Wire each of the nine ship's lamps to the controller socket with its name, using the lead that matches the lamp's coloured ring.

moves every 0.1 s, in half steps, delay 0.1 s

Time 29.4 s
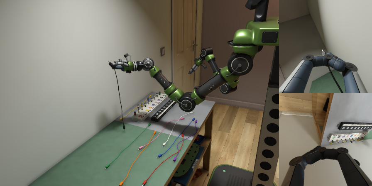C523 R604656718439579495477476406000t500482645i512478598m488520647e665669650 L456576557431459440428550548000t500510646i512521597m488490644e565648554

L595420534470490514500
L605438541470490512500
L615452544470492512500
L623464546470492510500
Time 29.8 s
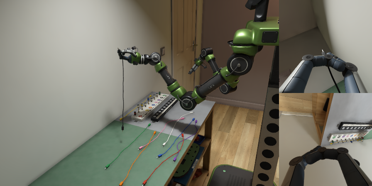C523 R604656718439579495477476406000t500482645i512478598m488520647e665669650 L472563563438444445422551536000t500510646i512521597m488490644e571651558

L629472546471492508500
L633480546472492506500
L635486547471492504500
L637492548472494502500
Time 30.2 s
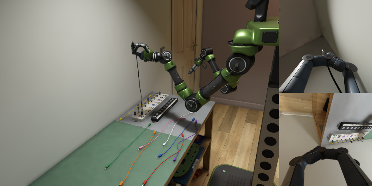C523 R604656718439579495477476406000t500482645i512478598m488520647e664669650 L493559572442433454419553524000t500510646i512521597m488490644e581656561

L638496546472494502500
L639500545473496500500
L638504542471498499500
L638510542469500496500
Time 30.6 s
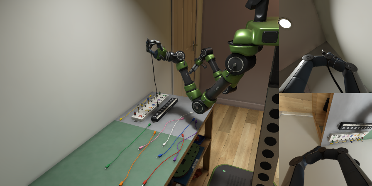C523 R604656718439579495477476406000t500482645i512478598m488520647e664669650 L516558580443426463418556513000t500510646i512521597m488490644e594662562

L636520541465500494500
L632532539462500490500
L624546538459500488500
L610556535455500487500
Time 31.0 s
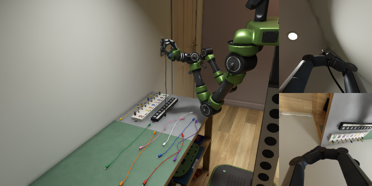C523 R605656718439579495477476406000t500482645i512478598m488520647e664669650 L540563589439423481422562500000t500510646i512521597m488490644e608668558

L592564530453500486500
L571570524453498483500
L553574520453496481500
L535578515453494481500
